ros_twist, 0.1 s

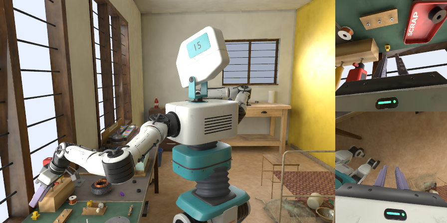R 380 -260 203, 0 0 -100, 50 -86 0, 30. L 243 702 91, 35 46 -82, -79 61 0, 30. Base. Camera -743 705 576, 83 -54 -15, -55 -84 -2

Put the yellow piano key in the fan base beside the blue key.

right_twist: {linear: {x: 0.000, y: 0.000, z: 0.000}, angular: {x: 0.00, y: 0.00, z: 0.00}}
right_gripper: {position: 0.030}
left_twist: {linear: {x: 0.046, y: 0.022, z: -0.047}, angular: {x: -0.06, y: -0.01, z: -0.11}}
left_gripper: {position: 0.030}
cmd_vel: {linear: {x: 0.000, y: 0.000}, angular: {z: 0.00}}
